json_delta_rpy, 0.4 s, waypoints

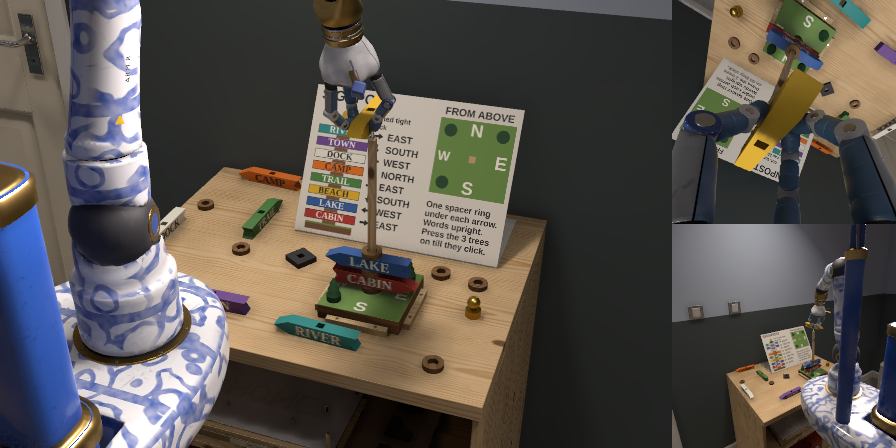R 443 -192 1126, 24 -7 -97, 2 100 -6, 15, tips 0 -23 146, 6 11 142, -5 11 142. Base. Camera -708 -616 1666, 80 32 -51, 37 -93 -2

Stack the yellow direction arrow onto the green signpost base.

{"arm": {"position": {"x": 0.3, "y": -2.6, "z": -151.7}, "rotation": {"roll": -0.1, "pitch": -0.2, "yaw": 0.0}, "grip": 0.00, "thumb": {"thumb_x": 0.0, "thumb_y": 27.3, "thumb_z": -14.6}, "index": {"index_x": -15.9, "index_y": -16.4, "index_z": -14.0}, "middle": {"middle_x": 14.8, "middle_y": -16.4, "middle_z": -14.0}}, "base": {"forward": -0.1, "left": 0.1, "turn_left": 0.0}}
